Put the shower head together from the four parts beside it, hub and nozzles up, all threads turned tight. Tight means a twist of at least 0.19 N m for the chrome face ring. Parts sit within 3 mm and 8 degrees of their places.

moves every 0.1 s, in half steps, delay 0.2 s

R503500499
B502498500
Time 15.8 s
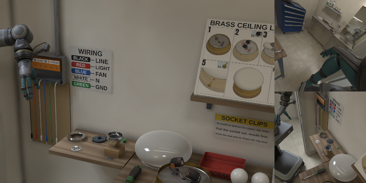C519 R412619576527596501496502400081t513490603i518589604m503590605e323596598

B508493500
B517485500
B526477500
B533469500
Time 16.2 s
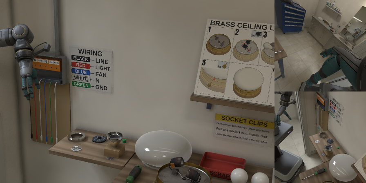C519 R413618576527596501496502400081t513490603i518589604m503590605e324596598

B540463501
B546458501
B550455501
B553452500
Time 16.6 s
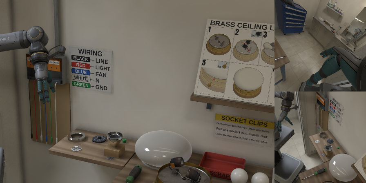C519 R430619567527596501496502400081t513490603i518589604m503590605e339596590

B554451500
B554451500
B552453501
B549456501
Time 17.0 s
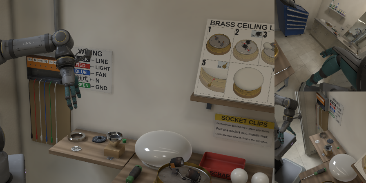C519 R456619554527596501496502400081t513490603i518589604m503590605e364596578

B544460500
B538465500
B531472500
B523479501
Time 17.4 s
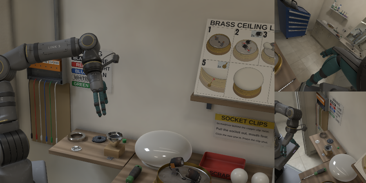C519 R479619543526596501496502400081t513490603i518589604m503590605e387596566

B515487500
hold
hold
hold
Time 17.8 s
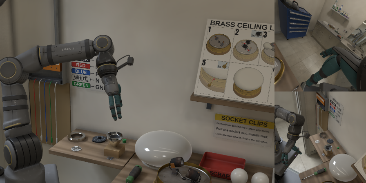C519 R489619537526596501496503400081t513490603i518589604m503590605e400596560

hold
hold
hold
Ri499500500m500493500
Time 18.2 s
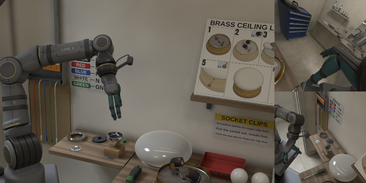C519 R489619538527596501496502400081t513490603i518589604m503590605e400596560

Ri497500500m500474495
Ri496500500m501455478
Ri496500500m502456461
Rm501473463
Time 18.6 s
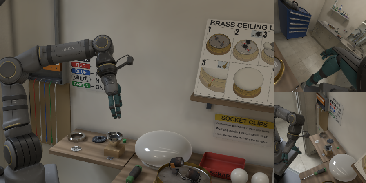C519 R489619538527596501496502400079t513490603i516589604m504573603e400596560

Rm500491481
Rm501498492
Rm500500497
hold
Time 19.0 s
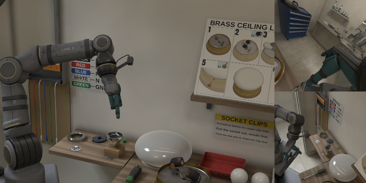C519 R489619538527596501496502400060t513490603i513588604m505537566e400596560

Re499492482
Re498486466
Re500482452
Ri500499500e502482448
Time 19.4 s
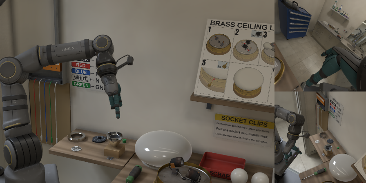C519 R489619538527596501496502400060t513489603i513588604m505537563e400596559

R499508517501494498500t500506501i500494501
R495522546501486498500t500511501i500489501e480498476
R488538580502476496500t500512501i500490500e467506490
R482550606502468495500t500513500e459510494
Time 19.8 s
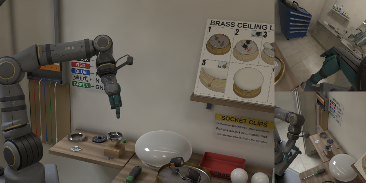C519 R489619539527596502497503400054t513492604i513582606m505537563e400593552

R481558619503464493500t500512500i500493499e458510496
R479560624503462493500t500505500i500499500e464508492
R480562627503462493500t500508500i500492500m500500499
R479562629505460494500t500501500i500498500
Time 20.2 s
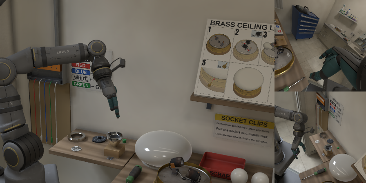C519 R486626554529595507513503401034t513508605i513571606m505537563e395595551

R479562629505460494500t500503500i500497500
R479562629506460492500t500504500i500495500
R479562629506460492500t501516498i501484498m500500498
R480562627504460491500t500502500i500498500m500500501
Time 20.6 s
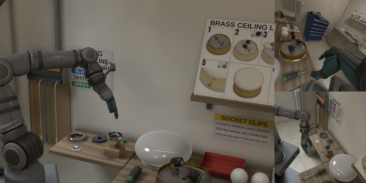C519 R483636574531594514533504406029t513511605i513568606m505537562e391595550

R480562627503460493500m500500501
R480562627505460494500
R479562629505460494500
R479560629505460494500t500498500
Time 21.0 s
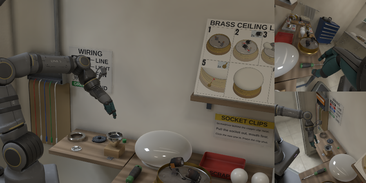C519 R480645594531592522552503414022t513516604i513564606m505537562e392595551

R480560627505462494500e514514546
R481562628505462494500e514516552
R481562628505460494500e515520555
R482560626505460494500e513524559
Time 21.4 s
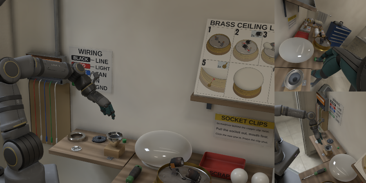C519 R476654613529591530568502427025t513513605i513565606m505537562e394596556

R483556615505464494500e509528557
R488548600503468493500
R491536573502478495500
R496520542502486496500
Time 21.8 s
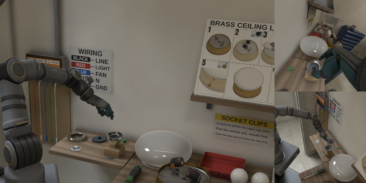C519 R473663633526589537581501441025t513513604i513565606m505537562e396600565

hold
hold
hold
hold
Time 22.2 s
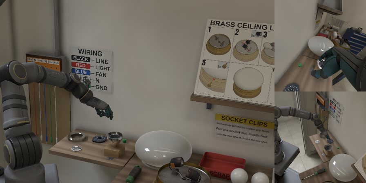C519 R472667640525588540585500448025t513513604i513565606m505537562e395603570

hold
hold
R505496498
hold
hold
R503498497
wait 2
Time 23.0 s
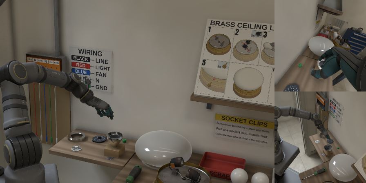C519 R472667640525588540585500448025t513513604i513565606m505537562e396603570

R519518511491484505500
R539536526482468511500
R555558538472452514500
R563570544467444516500e569532556
R565576545464438512500e567544561
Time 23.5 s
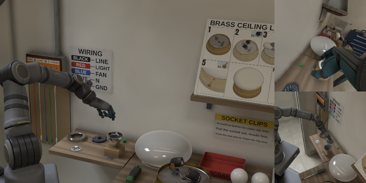C519 R475670642519591537589499455025t513513604i513565606m505537562e397604572

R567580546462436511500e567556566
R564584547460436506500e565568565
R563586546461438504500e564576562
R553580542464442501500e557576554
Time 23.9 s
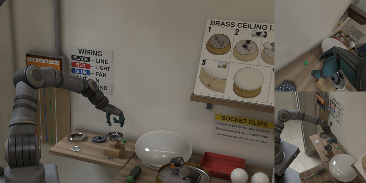C519 R484681649504597522599500485025t513513604i513565606m505537562e407609581

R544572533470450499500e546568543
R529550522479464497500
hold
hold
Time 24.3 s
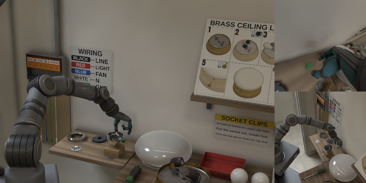C519 R491693654499600503599501514025t513513604i513565606m505537562e416620589

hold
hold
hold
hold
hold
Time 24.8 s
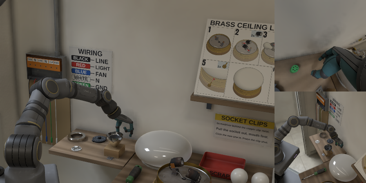C519 R493695655500600500598500520025t513513604i513565606m505537562e418624591

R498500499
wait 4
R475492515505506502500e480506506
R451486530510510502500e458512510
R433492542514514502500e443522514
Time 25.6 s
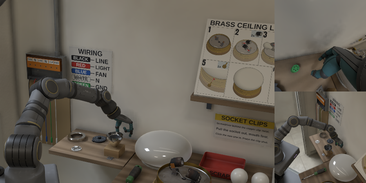C519 R492696655500600500598500520025t513513604i513565606m505537562e418624591

R433500540514512502500e446524513
R452506529e464518508
hold
R489502506502502501500
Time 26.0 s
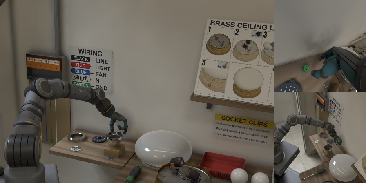C519 R484695661499600506599500514025t513513604i513565606m505537562e412626593

hold
hold
hold
R503514499t500503500i500497500
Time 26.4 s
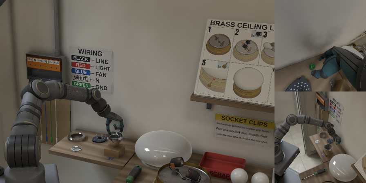C519 R481695663499600508599500513025t513513604i513565606m505537562e409627593

R502528501t500506500i500494500
R502534501
R502530501t500505500i500494500
R502518501t500504500i500494500
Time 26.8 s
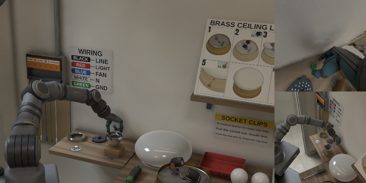C519 R481698663499600508599500512020t513516605i513561606m505537562e409628594

Rt500504500i500494500
Rt500504500i500494500
R501500498t500505500i500493500
Rt500505500i500493500
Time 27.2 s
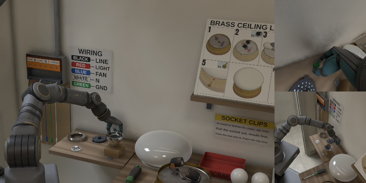C519 R481701663499600508599500512012t513521605i513555606m505537562e409630595

Rt500502500
Rt500504499i501494498m500500499
Rt500507498i501492497m500500497
R502496496
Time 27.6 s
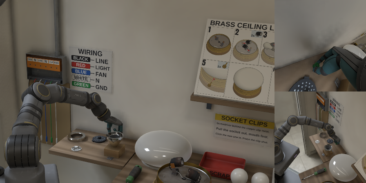C519 R481701663499600508599500512008t513523605i513550607m505537562e409630595

R502472486500502500500t500510497i501491497m500500497
R503444473m500500497
R503418449500504500500t501509498
R504408429500504500500
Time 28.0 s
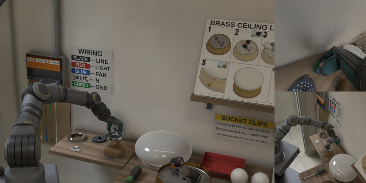C519 R481699663499600508599500512007t513524605i513549606m505537559e409630594

R503404411500506500500m500500497
R504406401500506500500
R504412394500506500500
R505420388499506502500e481418421
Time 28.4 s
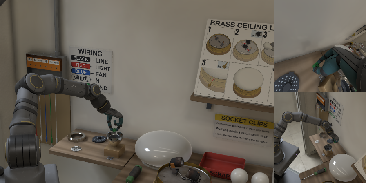C519 R481686653499600509600500510007t513524605i513549606m505537556e406619588

R507438382499506502500e484426418
R506462384499506502500e487438422
R505498408e490462449
R503528440e492486479
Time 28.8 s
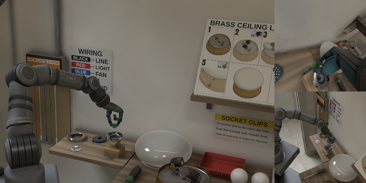C519 R482674636499600509600500507007t513524605i513549606m505537555e402607577

R502534470498502499500e496498498
Re498504504
hold
R502502496
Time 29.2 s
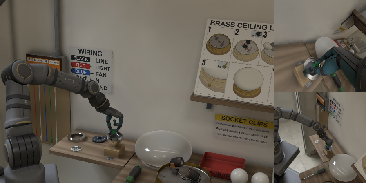C519 R482677627499600509600500505007t513524605i513549606m505537555e401602571

hold
hold
R503512499
R504524500
R504532500
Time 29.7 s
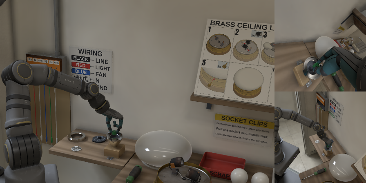C519 R482677627500600509600500505007t513524605i513549606m505537555e401603571

R503532499500502500500
R501526498500508500500
R501520498500516500500
R501512498502526501500
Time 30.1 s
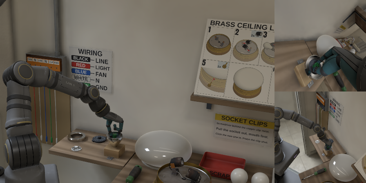C519 R483682627500600508600500505007t513524605i513549606m505537555e401604573

R503510499502534501500
R502508496500538500500
R501506498500538500500
R501504498500528500500
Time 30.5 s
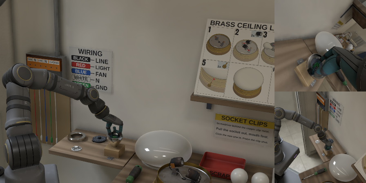C519 R483684627501600509600500492007t513524605i513549606m505537555e399607577

hold
hold
hold
hold
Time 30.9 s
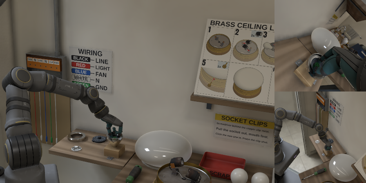C519 R483685627502600509597500477007t513524605i513550606m505537555e397612581

hold
Re516484490
Re533468480
R501500498e548458471
Re554458468
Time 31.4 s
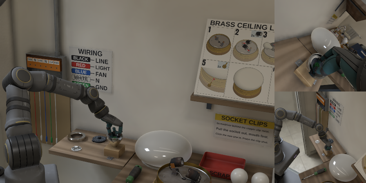C519 R483685627502600509597500477007t513524605i513550606m505537555e397612581

Re557462467
Re557466467
Re557470467
Rt500505499i501495499e551476470
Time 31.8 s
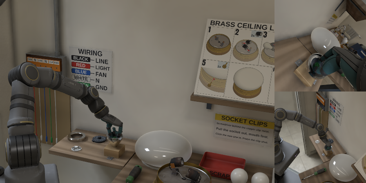C519 R483685627502600508597500477007t513524605i513550606m505537555e405605576

R501500498500498500500t500501500i500499500
Rt500499500i500501500
Rt500498500i500501500
Rt500497500i500502500
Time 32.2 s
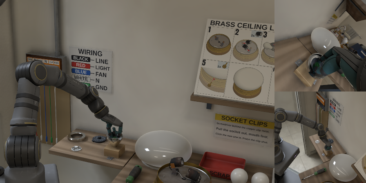C519 R483685627502600509597500477007t513524605i513551606m505537555e412601572

R501498498t500495500i500503500
R498482499502502501500t499489500i499512499m500500502e505492489
R491454500504506500500t499483500i499518499m500499504e501484474
R468438503510510498500t499481500i500520498m500500504e490474458
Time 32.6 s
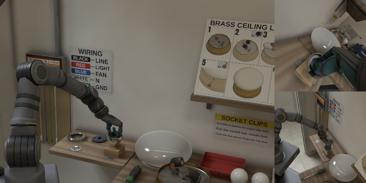C519 R483685627502600508597500478007t514524604i513551606m505537555e413601571

R429442505518516495500t499481500i500518499m500501503e475472449
R391464508523522493500t500495500i500504500m500500504e462474448
R367492512528526491500t500505500i500496501e458480457
R358518512529528489500t500508500i500493501
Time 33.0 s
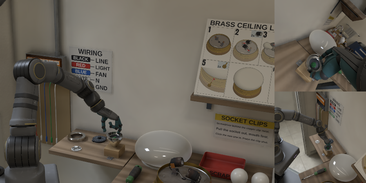C519 R477677628504599514596500473035t513506604i513571604m505537559e412598566

R356536512529528489500t500507500
R361554511527528488500
R371570509528528486500e436524526
R390582509525528487500e437534537
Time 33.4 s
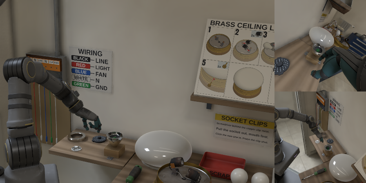C519 R456679630512595527591500459025t513513604i513565605m505537562e405596561

R423580505523522488500e449536540
R455560502515516491500
R480536500
hold
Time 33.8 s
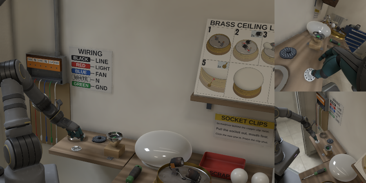C519 R440690632523590537585500447024t513514604i513564605m505537562e396600565

R498506499502502501500
hold
hold
hold
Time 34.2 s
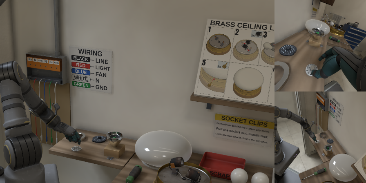C519 R438694632526589538584500445023t513515604i513564605m505537562e393602568

R514478498490482507500t500503500i500496500e513484482
R525460498479462512500t500508500e525472465
R541448497469446515500t500503500i500496500e533466456
R552448497465440515500t500504500i500496500e534470458
R561452497461438513500t500503500i500496500e532476468
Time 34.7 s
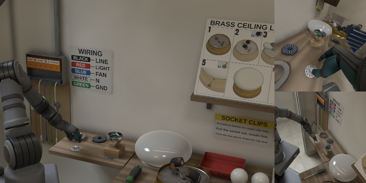C519 R440691632519592536588500453018t513519604i513561605m505537562e394601566

R565456497460436510500i500496500e528484477
R568460496460436506500t500503499e524490487
R568464496459436503500t500501500e518494495
R568470496459436499500t500502500i500498500e514500504
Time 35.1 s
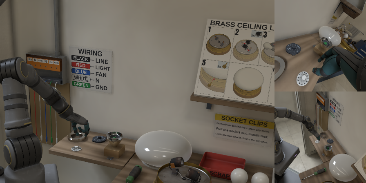C519 R448684631503598520599500484013t513522604i513557605m505537562e399597560

R570472497458436496500t500505499i500494499m500500498e510502511
R570476497459436493500t500501500i500499500m500500501e510504511
R572476496465434491500t500499500i500501500m500500501
R576480493476430491500m500500501
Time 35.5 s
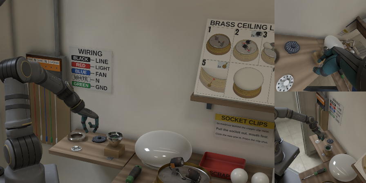C519 R457679630500600499599500517008t513525604i513553605m505537561e402596560

R579482490487428494500e541486481
R583488487495426498500e548486476
R583496487498426499500e554488478
R576510488501428498500e559494485
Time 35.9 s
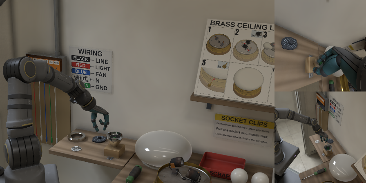C519 R469676629507599487586501550010t513523604i513555605m505537562e406595560

R566520490501434498500e561498491
R545518492502452496500e546500495
R527512495
hold
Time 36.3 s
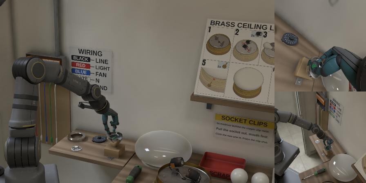C519 R480678628511599490563501578011t513523604i513555605m505537562e414594558

hold
hold
hold
R503512499
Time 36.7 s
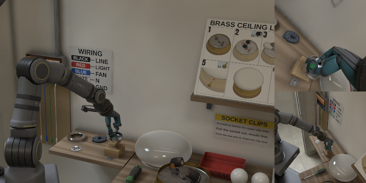C519 R482679628513599491556500583011t513523604i513555605m505537562e418594557

R501522498
R501530498e501508518
R501528498e499508517
R501522498e497506516
R503514499i499501500e499504513
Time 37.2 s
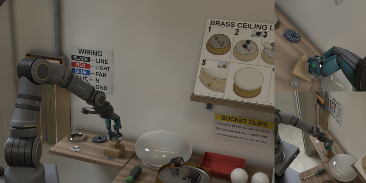C519 R482682628513599491556500583011t513523604i513555605m505537562e418595559

R501510498t500499501e499502508
R501508498500498500500i499503501e500502504
R501506498i499504501
Rt500497501
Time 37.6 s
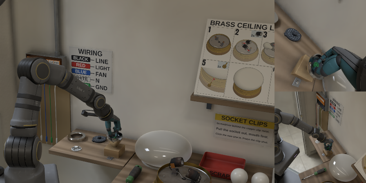C519 R482684628513599491556500583008t513524604i513553604m505536562e418595561

Ri499505501
Ri499506501
Rt500501500i500503501
Rt501506499i501497500m500500499
R503504499t501507498i501496499m500500497
Rt501507498i501495498
